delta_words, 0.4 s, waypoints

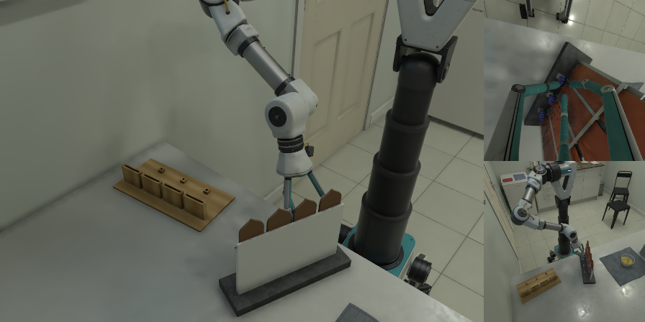R 146 816 794, 17 93 -33, 42 -37 -83, 23, tips 0 -18 200, 16 9 199, -15 9 199. Base. Camera 1682, 0 61 79, 100 1 0

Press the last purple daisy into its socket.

R right 1 down 3 near 1 tipaway 0 open 1t500500500i501500500m500500500 B500500500
